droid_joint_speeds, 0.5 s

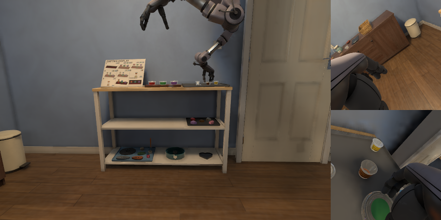R joints -48 3 97 -16 -83 157, -58 -364 852, -2 1 -100, -85 -52 1, 53, tips 14 12 125, 23 79 125, 5 81 125, -12 43 56, -28 41 51. L joints -17 8 143 5 -89 7, 346 287 1141, 0 0 -100, -100 0 0, 96, tips 15 12 123, 26 -105 124, 5 -106 125, -16 -106 122, -40 -102 103. Torso joints 769. Base. Camera 279 1209 913, 3 -98 -20, -100 -2 -2

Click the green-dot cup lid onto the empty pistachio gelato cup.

[0.38, 0.01, 0.05, -0.19, -0.28, -0.46, 0.60, 0.000, 0.000, 0.000, 0.000, 0.000, 0.000, 0.000, 0.000, 0.000, 0.000, 0.000, 0.000, 0.000, 0.000, 0.000, 0.00, 0.00, 0.00, 0.00, 0.00, 0.00, 0.00, 0.000, 0.000, 0.000, 0.000, 0.000, 0.000, 0.000, 0.000, 0.000, 0.000, 0.000, 0.000, 0.000, 0.000, 0.000, 0.000, 0.000, 0.000, 0.000]
